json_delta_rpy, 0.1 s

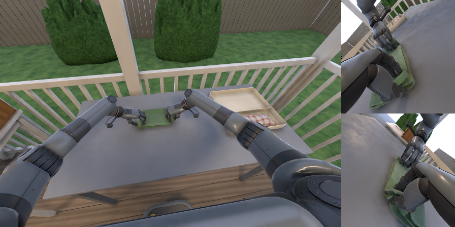R 615 -80 827, 6 23 -97, 5 97 23, 3, tips 15 31 124, 24 50 125, 6 50 125, -13 48 121. L 616 121 827, 7 -22 -97, -7 97 -22, 35, tips 17 -21 124, 26 -73 124, 6 -73 124, -15 -73 121. Base. Head -8 50. Camera 126 -11 1476, 64 -9 -77, -14 -99 0

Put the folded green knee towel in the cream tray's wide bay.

{"right": {"grip": 0.00}, "left": {"position": {"x": -0.3, "y": 2.0, "z": 5.3}, "grip": 0.45, "thumb": {"thumb_x": 0.0, "thumb_y": 4.9, "thumb_z": -0.2}, "index": {"index_x": 0.1, "index_y": -5.5, "index_z": -0.2}, "middle": {"middle_x": 0.0, "middle_y": -5.6, "middle_z": -0.2}, "ring": {"ring_x": -0.2, "ring_y": -5.6, "ring_z": 0.0}}}
